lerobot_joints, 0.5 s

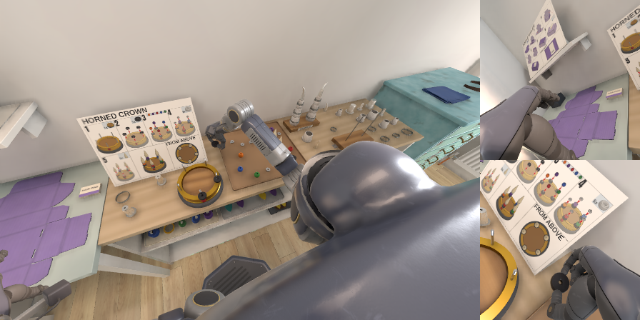R joints 51 43 -51 94 42 -81 3, 547 -252 122, -2 10 -99, 98 19 0, 16, tips 17 25 107, 17 67 107, 6 45 63, -10 43 56, -22 42 51. L joints -81 29 126 141 22 -66 -44, 400 329 202, 54 17 -83, -79 -24 -56, 96, tips 15 12 123, 21 -106 124, 4 -106 125, -13 -107 122, -28 -104 102. Torso joints 560. Base. Head -37 52. Camera 93 -46 635, 50 -37 -78, -60 -80 0
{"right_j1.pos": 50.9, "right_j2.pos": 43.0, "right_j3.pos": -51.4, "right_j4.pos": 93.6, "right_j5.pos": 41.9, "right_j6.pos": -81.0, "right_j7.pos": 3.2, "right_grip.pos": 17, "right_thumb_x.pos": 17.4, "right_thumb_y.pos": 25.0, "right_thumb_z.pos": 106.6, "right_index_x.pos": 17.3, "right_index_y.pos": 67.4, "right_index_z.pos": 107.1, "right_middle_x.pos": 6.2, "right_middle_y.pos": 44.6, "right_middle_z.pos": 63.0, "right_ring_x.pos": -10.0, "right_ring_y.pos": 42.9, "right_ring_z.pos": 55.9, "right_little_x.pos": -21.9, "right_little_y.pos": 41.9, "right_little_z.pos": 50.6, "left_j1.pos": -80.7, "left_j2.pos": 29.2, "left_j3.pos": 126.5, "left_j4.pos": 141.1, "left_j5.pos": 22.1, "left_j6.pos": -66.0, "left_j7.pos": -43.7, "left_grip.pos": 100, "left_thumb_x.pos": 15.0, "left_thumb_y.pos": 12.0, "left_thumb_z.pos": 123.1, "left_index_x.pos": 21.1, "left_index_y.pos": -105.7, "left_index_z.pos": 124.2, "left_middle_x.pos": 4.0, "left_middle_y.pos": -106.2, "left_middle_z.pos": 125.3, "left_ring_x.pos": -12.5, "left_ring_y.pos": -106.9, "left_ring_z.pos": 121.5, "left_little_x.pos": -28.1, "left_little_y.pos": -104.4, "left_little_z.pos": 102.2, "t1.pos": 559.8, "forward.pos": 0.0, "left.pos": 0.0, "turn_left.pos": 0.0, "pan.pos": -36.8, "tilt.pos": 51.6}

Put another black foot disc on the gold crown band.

{"right_j1.pos": 47.0, "right_j2.pos": 39.7, "right_j3.pos": -55.7, "right_j4.pos": 100.8, "right_j5.pos": 38.6, "right_j6.pos": -82.3, "right_j7.pos": 9.4, "right_grip.pos": 1, "right_thumb_x.pos": 17.7, "right_thumb_y.pos": 29.9, "right_thumb_z.pos": 104.2, "right_index_x.pos": 18.3, "right_index_y.pos": 61.3, "right_index_z.pos": 105.1, "right_middle_x.pos": 6.2, "right_middle_y.pos": 44.6, "right_middle_z.pos": 63.0, "right_ring_x.pos": -10.1, "right_ring_y.pos": 43.2, "right_ring_z.pos": 55.8, "right_little_x.pos": -21.5, "right_little_y.pos": 41.9, "right_little_z.pos": 50.5, "left_j1.pos": -80.6, "left_j2.pos": 29.1, "left_j3.pos": 126.3, "left_j4.pos": 141.2, "left_j5.pos": 22.0, "left_j6.pos": -66.1, "left_j7.pos": -43.5, "left_grip.pos": 100, "left_thumb_x.pos": 15.0, "left_thumb_y.pos": 12.0, "left_thumb_z.pos": 123.1, "left_index_x.pos": 21.1, "left_index_y.pos": -105.7, "left_index_z.pos": 124.2, "left_middle_x.pos": 4.0, "left_middle_y.pos": -106.2, "left_middle_z.pos": 125.3, "left_ring_x.pos": -12.5, "left_ring_y.pos": -106.9, "left_ring_z.pos": 121.5, "left_little_x.pos": -28.1, "left_little_y.pos": -104.4, "left_little_z.pos": 102.2, "t1.pos": 559.3, "forward.pos": -0.3, "left.pos": -0.1, "turn_left.pos": 0.0, "pan.pos": -36.7, "tilt.pos": 51.6}
